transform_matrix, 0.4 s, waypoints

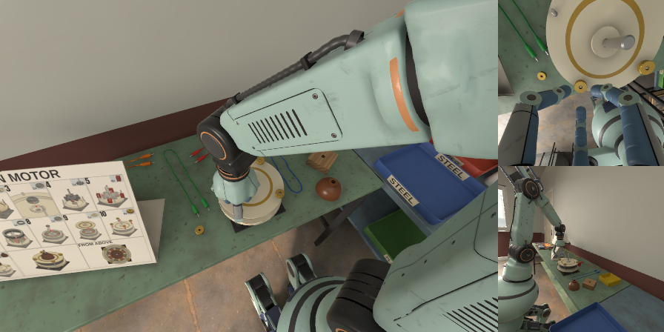R 260 110 143, 0 0 -100, -75 -66 0, 36, tips 0 -26 146, 22 13 146, -23 13 146. Base. Head -25 55. Camera 46 179 623, 52 -24 -82, -42 -91 0
matrix: 0.657 -0.754 0.001 0.260 -0.754 -0.657 0.000 0.110 0.000 0.000 -1.000 0.143; gripper: 0.036; thumb: 0.000 -0.026 0.146; index: 0.022 0.013 0.146; middle: -0.023 0.013 0.146
base: 0.000 0.000 0.000
head: -0.437 0.959

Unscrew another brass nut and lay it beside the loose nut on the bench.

matrix: 0.660 -0.752 0.000 0.261 -0.752 -0.660 -0.002 0.110 0.001 0.001 -1.000 0.105; index: 0.023 0.012 0.147
head: -0.439 0.958
